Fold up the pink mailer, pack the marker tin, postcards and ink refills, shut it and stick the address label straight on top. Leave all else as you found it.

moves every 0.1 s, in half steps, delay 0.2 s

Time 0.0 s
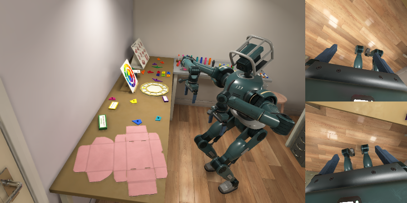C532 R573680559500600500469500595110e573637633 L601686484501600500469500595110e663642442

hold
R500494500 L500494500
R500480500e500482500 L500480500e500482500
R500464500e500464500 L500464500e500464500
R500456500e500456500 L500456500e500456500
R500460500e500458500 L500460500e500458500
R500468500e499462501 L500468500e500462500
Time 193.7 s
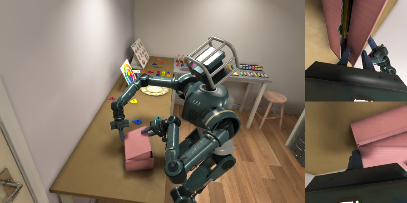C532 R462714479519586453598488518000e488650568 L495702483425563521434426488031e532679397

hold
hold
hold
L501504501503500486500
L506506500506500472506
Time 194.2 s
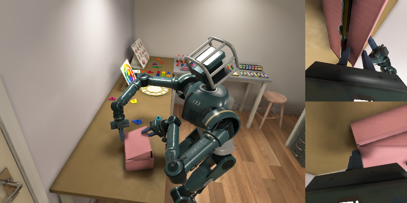C532 R462714479519586453598488518000e488650568 L495702483425563521434426488036e532679397

L508508503506500466500
L510508502508500465506
L511510503508500465500
L514512503508500465508
L518514505506502463500
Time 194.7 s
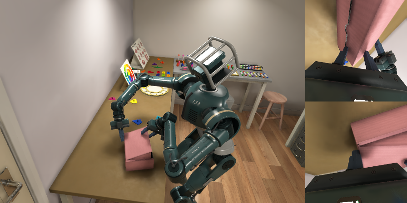C532 R462714479519586453598488518000e488650568 L498703483445579525417447484049e532677397

L518514505506502466511
L518516505506500466500
L514518503506500469508
L508518503506500475500
L504518501505500482500
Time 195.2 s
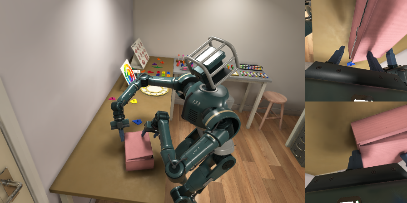C532 R462715479519586453598488518000e488650568 L502707484473592530404477482073e532678397

L503518500502500487500
L501516499500500492500
L500510500
hold
hold
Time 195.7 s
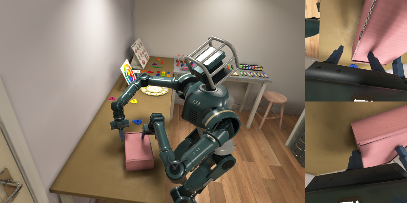C532 R462714479519586453598488518000e488650568 L503711485485593532402491482074e533680397

R484484507500500497500 L500462497
R471464516 L497420491503500497493
R475444532 L486408471510500499500
R488430545 L477418450514500500487
R495426555498500507500 L469432436520500500500
R495430564498500518510 L464442426523498500490e546498447
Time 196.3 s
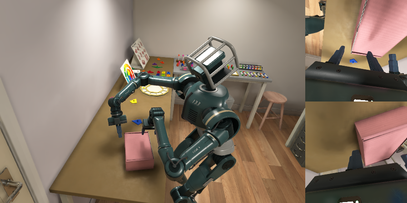C532 R458707483520586453598487518000e488648570 L502697482486593535402492481067e531674395

R495442572498500532509e540462581 L465446423524498502500
R492454575495500544513 L463446424524498502490
R490464573492500552500 L463444424523498500500
R490474571495500555508 L464446426523500500491
R492476569495500555500 L463446424523500500500
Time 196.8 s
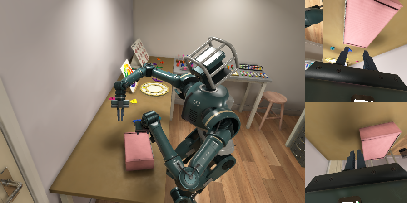C532 R456690501500587450598511518011e498638591 L492680462484583554402496478040e543671382

R492474566493500556506 L467450429521498499500
R493474568493500556500 L480468456514498500500
R493474568493500556506
R493472568493500556500
R495472564493500551500
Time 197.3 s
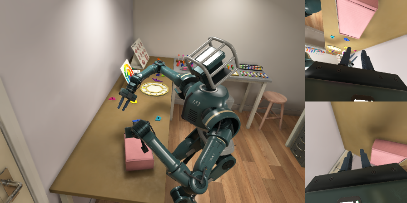C532 R454682520456571445578561515025e519642613 L483666444483570569403500477031e548669377

R498484538497500531500
hold
hold
hold
hold
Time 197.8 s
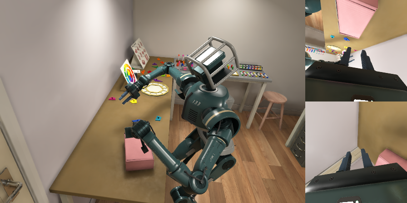C532 R453677532434548442551585513031e537647623 L483667444483570569403500476031e548669377

B499499500
B498497499
B497495499
B496492499
B494490499
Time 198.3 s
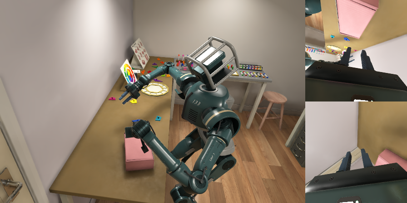C532 R454677533434548442552585512031e537647623 L483667445483571569403500477031e548669377

B493487499
B492485498
B490483498
B489482497
B488480497
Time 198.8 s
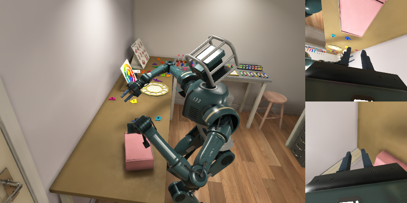C532 R456677541434549443552585512031e539647630 L485667453484571569403500477031e549669384

B487478497
B486476497
B485474497
B484472497
B483470496
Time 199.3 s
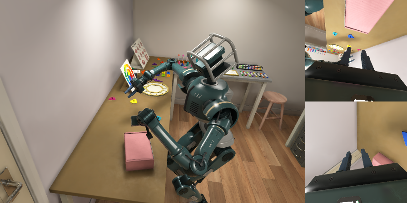C532 R461677557433549444552585512031e545647644 L488667468485571569402500478031e552669398

B482469496
B481468496
B481467496
B480466495
B479465495
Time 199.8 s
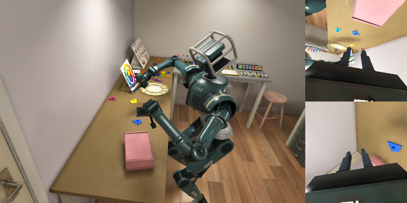C532 R467677577432549444552585511031e553647663 L494667488486571569402500480031e556669417

B479463495
B479462496
R499500501 B478462496
B477462495
B477462494
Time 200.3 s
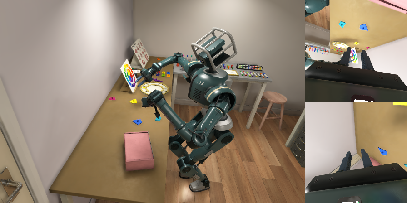C532 R475677602432549446552585510031e562647686 L500667512487571570402500481031e561669440

B477461495
B477461495
B477460495
B477460495
B478461495
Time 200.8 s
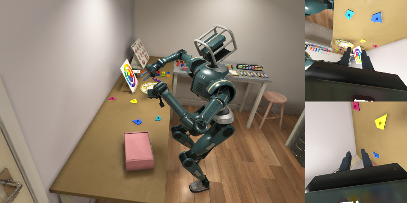C532 R485677629430549447552585509031e573647710 L508667538488571570401500484031e568669464

B478462495
B478462495
B478463495
B479464495
B479464496
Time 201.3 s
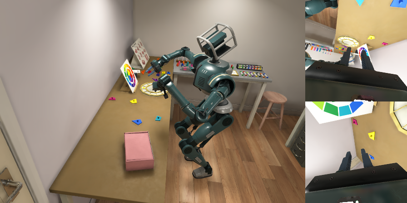C532 R495677655429548448553585508031e585647735 L516667564490571570401500485031e574669489

B480465496
B481466496
B481468496
B482470496
B483471496
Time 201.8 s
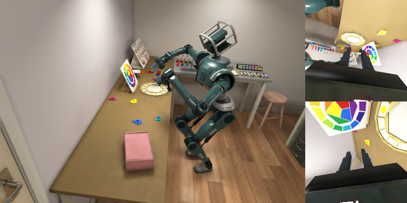C532 R504677678428548450553585507031e596647757 L524667587491571570401500487031e581669511

B484472496
B484473496
B486475497
B487477497
B488480497
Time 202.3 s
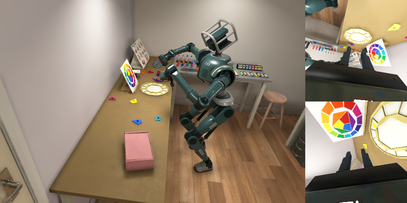C532 R512677697428548451553585506031e605647774 L531667605492571570401500489031e587669529

B489482498
B490483498
B491485498
B493487498
B494489499
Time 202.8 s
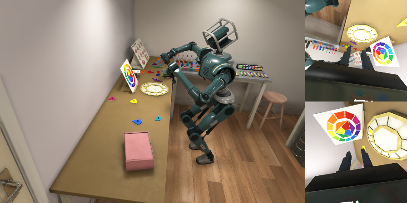C532 R517677709427549451553585506031e612647787 L535667617493571570401500490031e591669541

B495491499
B497494499
B498497499
hold
hold
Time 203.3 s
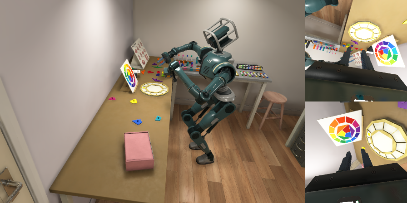C532 R520677715427548452553585505031e615647793 L537667623493571570401500490031e593669548

hold
hold
hold
R476514526497496503500
R451528553496494504500
R447530563496494504500
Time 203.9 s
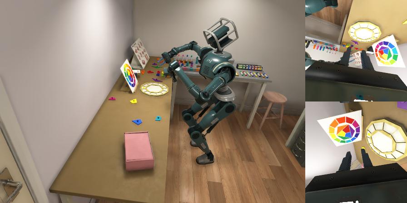C532 R520677715427548451553585505031e615647793 L537667623493571571400500490031e593669548

R451528556497492506500
R452524554497492506500
R452524554497494506500
R451524556496494507500
R450528557496492507500e468524490 Le500500500
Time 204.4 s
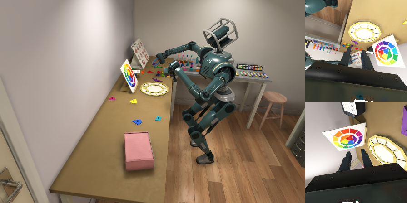C532 R505685732428543445549587505031e613648792 L537667623493571570401500490031e593669548

R447530560496492507500
R444532563496492507500
R444528563496494507500
R444530566496494507500
R452526554497494506500
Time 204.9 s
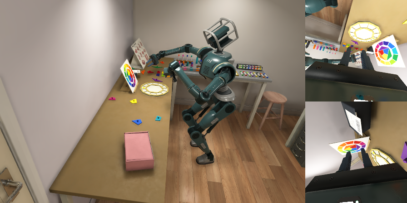C532 R490693749430537438543590505031e603654789 L537667623493571570401500490031e593669548

R475516529
R493504510
R500498503500502500500
hold
hold
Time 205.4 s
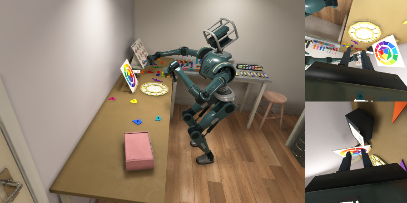C532 R483698758432534435540591504031e592661783 L537667623493571570401500490031e593669548

R496514493500500506500
R490528484500500511500
R489534480498500513500e499554484
R490532481498502513500e505576479
R492536483498502513500e503584469
R486530486498502513500e495572463
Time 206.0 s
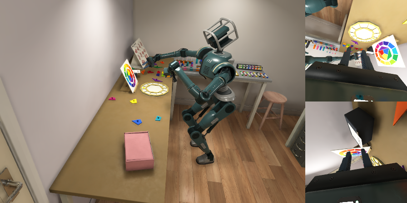C532 R481702755430528435534594504031e592667781 L537667623493571571400500490031e593669548

R479522490500502508500e485552462
R475510488e477530464
R476504490499500501500
R476500490
R476502490
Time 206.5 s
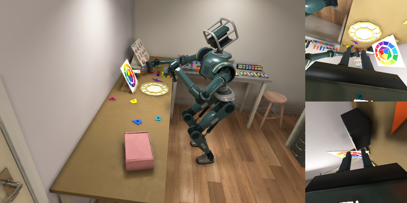C532 R477710750427522436526596503031e589684771 L537667623493571570400500490031e593669548

R483500491500500500491e482504481
R493496496
R499494499500500500485
R500492503
R500492503500500500495
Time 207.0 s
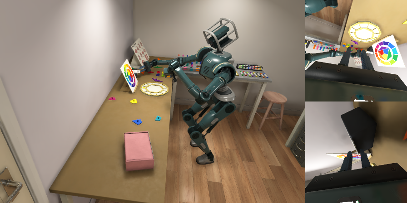C532 R472710748427521435526597502021e584684766 L537667623493571570401500490031e593669548

R500492500
R500494500500500500492
R500494500
R500494500
hold
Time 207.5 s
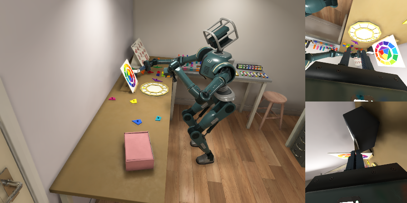C532 R472708748427521435526597502000e584683767 L537667623493571571400500490031e593669548

hold
hold
R503486500
R508472500
R521460502
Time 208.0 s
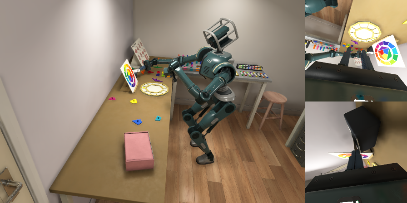C532 R472707748427521435526597502000e584683767 L537667623493571571400500490031e593669548

R535456502501500499500
R561456500501500496500
R586458497502500493500
R594460485500500492500
R591462468500498492500
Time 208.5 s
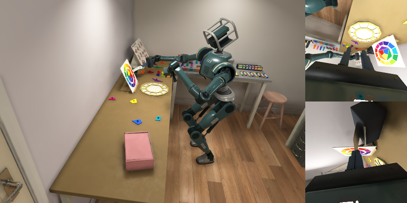C532 R480697749427523436527596503000e595679778 L537667623493571571400500490031e593669548

R579468443500498494500
R566472425500498494500
R554476415500498494500
R547478410500498494500
R538482421500498494500
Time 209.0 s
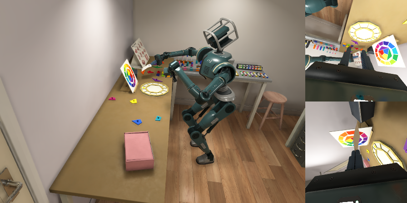C532 R503687737428528436534594503000e615662791 L537667623493571571400500490031e593669548

R531486434500498494500
R528488440
R526486441501500496500
R525486442
R526488441500500497500
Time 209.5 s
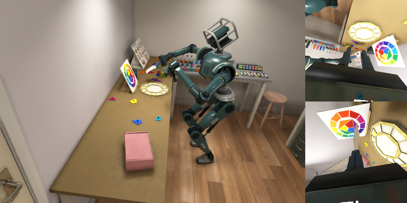C532 R514682717430531435538592504000e615655793 L537667623493571570400500490031e593669548

R532488433500500494500
R538482419500500494500
R528484440
R510492476
hold
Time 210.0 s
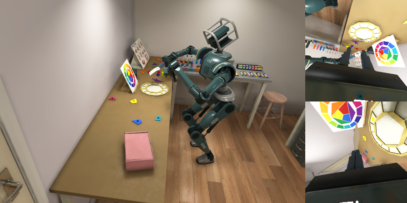C532 R523678697432535435542591505000e609661790 L537667623493571570400500490031e593669548

hold
hold
B500501500
B501502500
B501504500
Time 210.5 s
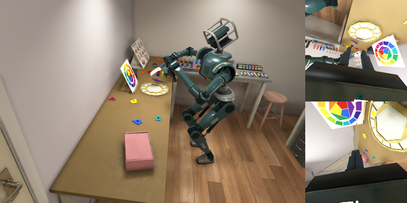C532 R524677694432535435542591505000e607663789 L537667623493571570400500490031e593669548

B502507500
R500500500 B502509501
B503511501
B503513501
B504515500
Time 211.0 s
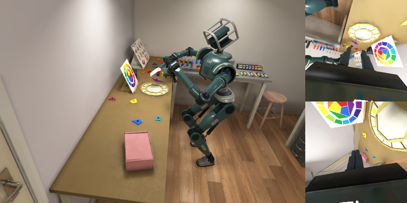C532 R523677691432535435542591505000e607663786 L537667620493571570401500490031e592669545

B504517500
B505519501
B506521501
B506522501
B506524501
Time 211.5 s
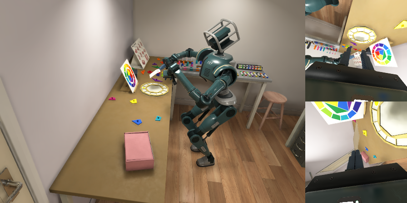C532 R522677681432534435542591505000e605663777 L535667610493571570401500490031e591669536

B506526501
B507527501
B508529501
B508530502
B508532502
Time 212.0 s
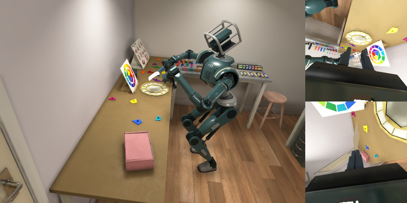C532 R519677666433534435542591505000e602663763 L533667595492571570401500489031e590669522

B508532501
B509534501
B509535502
B509536502
B509536501
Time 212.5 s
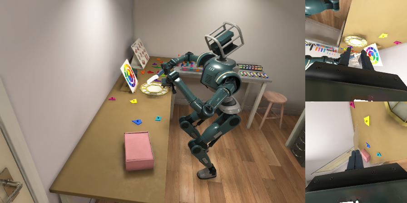C532 R517677647433534434542591505000e599663745 L531667576492571570401500489031e588669503

B510537501
B510538502
B510539502
B510539502
B510539502
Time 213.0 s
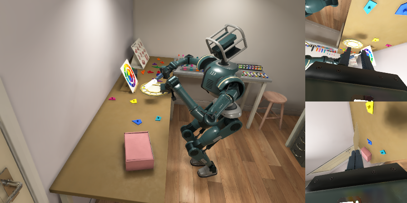C532 R513677624434535434542591506000e595663723 L528667553491571570401500488031e585669481

B510540502
B510540501
B510539501
B510539502
B511539502
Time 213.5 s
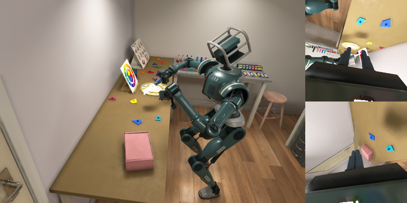C532 R510677601434535433542591506000e592663700 L526667530491571570401500487031e583669458

B510539502
B510538502
B510537502
B510537501
B509536501
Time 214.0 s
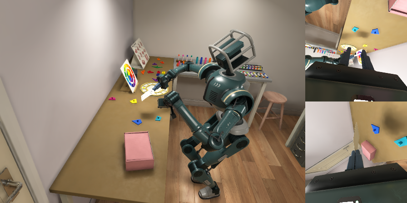C532 R507677578434534433541591506000e588663677 L523667507490571570401500487031e581669436

B509535501
B508534502
B508533502
B508532501
B508530501
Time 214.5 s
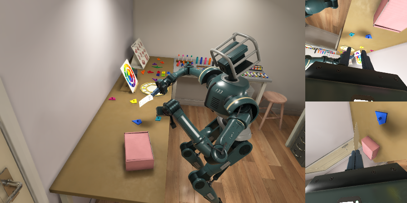C532 R505677557435535432542591506000e585663657 L521667486490571570401500486031e580669415

B508529501
B507527501
B507526501
B506524502
B506522501
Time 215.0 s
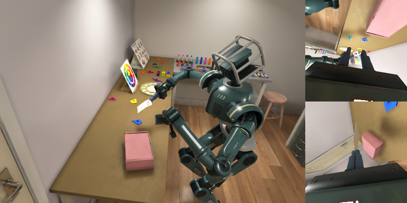C532 R503677540435535432541591507000e582663640 L519667469490571570401500486031e578669398

B505520501
B505519501
B504517501
B504515500
B503513500
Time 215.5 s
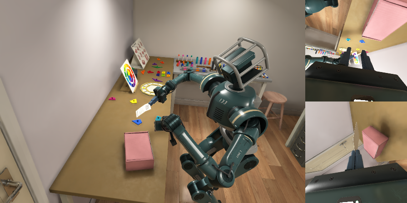C532 R501677527435535432541591507000e580663627 L518667457489571570401500485031e577669385

B503511501
B503509501
B502507500
B501504500
B500502500
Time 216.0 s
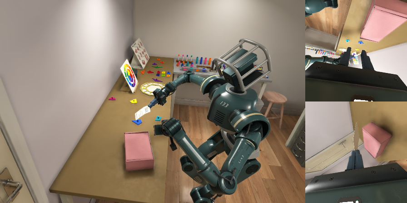C532 R500677520436535432541591507000e579663620 L517667450489571570401500485031e577669378

hold
hold
R496514465499500504500 L458520499493498498500
R494526431498500507500 L415538499483498497500
R490532418498500507500 L398546498482498495500
R493530421500500508500 L401544498482498495500
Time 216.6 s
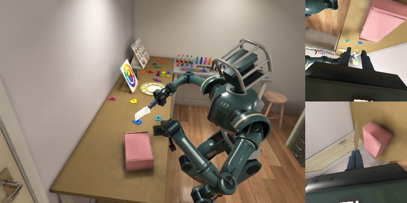C532 R501678516435533432540591507000e577667617 L514668449489572568401500484031e575669378

R494530419498498510500 L402544500480498497500
R494532419497498508500 L408542500482498498500
R494532419498500507500 L442528500487498498500
R494530419500500508500
R494528419498498510500e514590397 L499500499
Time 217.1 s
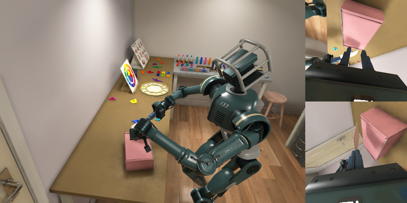C532 R498687493434527430532594505000e566690598 L487681448491584554401501483031e558661395

R496528426498498507500e549608375 L499500499
R496520456499500504500e543570412
R499506487e516522471
Re504504496
hold
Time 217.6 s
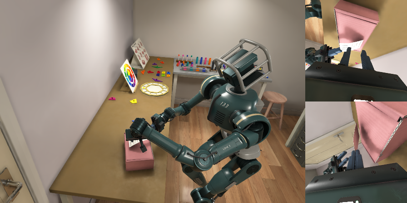C532 R497694474432521430526597505000e570712571 L484682448491585552402500483031e557660397

R501502499
R499516499e516514488
R496530499500502500500e530522476
R497530497e529520481
R500524500e520512489
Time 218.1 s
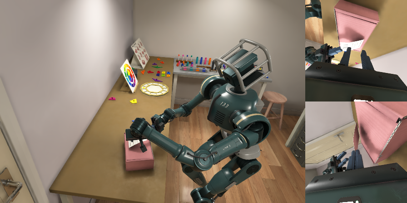C532 R497696474432521430525597505000e572714570 L484682448491585552402500483031e557660397

R501522501e517510495
R504520501e517508495 L500502503
R506518500e517508495 L495516518497500500500
R506516500e516506496 L492534538493500498500
R504516501e514506497 L491540545493500498500
